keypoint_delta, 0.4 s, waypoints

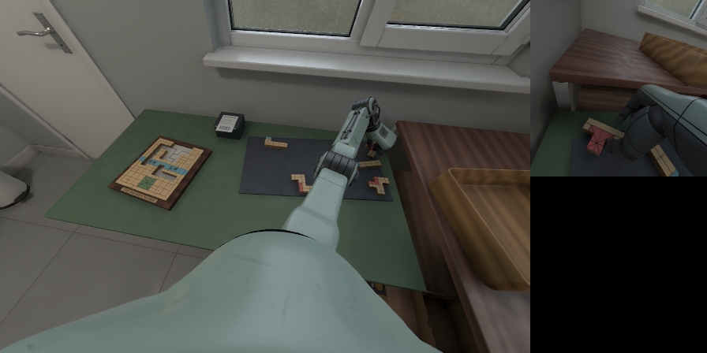R 530 612 600, 20 94 27, 80 0 -60, 19, tips 20 30 148, 20 83 150, 8 52 89, -13 48 80. Base. Camera 662, 0 82 57, 100 0 0

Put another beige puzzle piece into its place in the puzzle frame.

R498522500502501498501501498t500499500i500500500m500499499r500500500 B500500500
